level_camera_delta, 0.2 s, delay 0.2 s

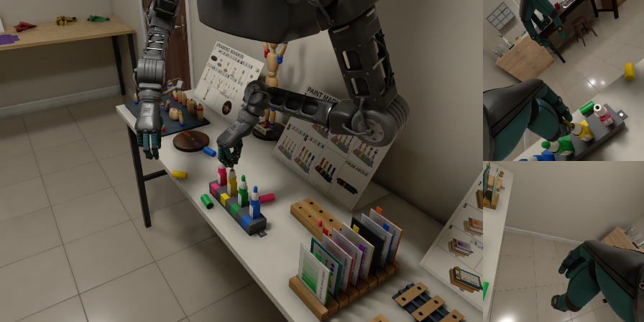R -243 563 924, 0 100 0, -5 0 -100, 40, tips 15 19 125, 23 74 125, 6 75 125, -10 40 66. L -23 620 953, 9 100 1, 88 -8 47, 2, tips 14 -37 124, 24 -54 126, 6 -55 125, -10 -42 56. Base. Camera 1585, 1 54 84, 100 -1 0

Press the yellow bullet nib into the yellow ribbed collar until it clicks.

R500500500500500500501t500500500i500500500r500500500 L500507499496500500498t502488496i498507497m499506497r500500500 B500500500
